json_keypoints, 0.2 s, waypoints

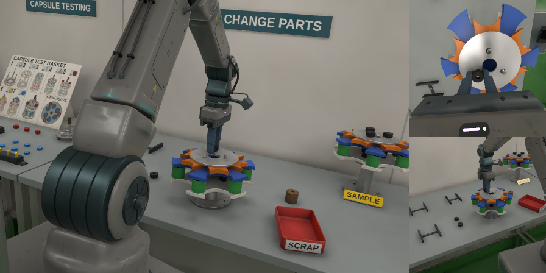R 588 113 148, 0 1 -100, -99 -11 0, 26. Base. Camera -242 -330 476, 83 47 -30, 52 -85 8
{"arm": {"points": [587.7, 112.0, 268.3, 610.5, 115.5, 148.3, 564.6, 110.4, 148.3]}, "base": [0.0, 0.0, 0.000]}

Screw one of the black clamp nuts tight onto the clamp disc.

{"arm": {"points": [588.1, 111.3, 268.2, 619.1, 115.6, 148.2, 557.2, 108.7, 148.2]}}
